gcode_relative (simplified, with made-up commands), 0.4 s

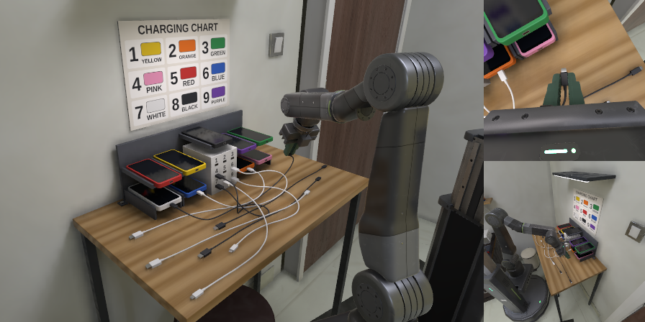R 33 -539 943, 3 -50 -86, -100 -6 0, 11. Camera 550 414 1384, -31 -86 -41, -94 34 2

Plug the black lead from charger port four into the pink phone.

G91 G1 X12.2 Y-4.3 Z-8.2 A0.0 B0.0 C15.9 S0.0
